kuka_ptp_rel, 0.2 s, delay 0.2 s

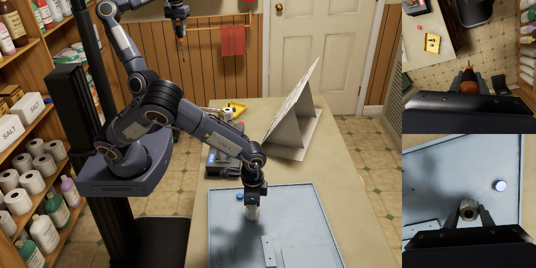R joints 17 43 7 91 -34 47 16, 504 -298 37, -1 0 -100, 7 100 0, 45. L joints -23 -28 -38 89 -37 105 45, 189 490 381, 0 -1 -100, -94 34 -1, 29. Torso joints 575. Base. Camera 489 -1052 867, -14 81 -57, 99 10 -10

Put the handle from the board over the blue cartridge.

R: PTP_REL {A1 -3.70, A2 -3.95, A3 0.56, A4 3.42, A5 0.89, A6 1.91, A7 3.38}
R: GRIP(35.5)
L: GRIP(0.1)
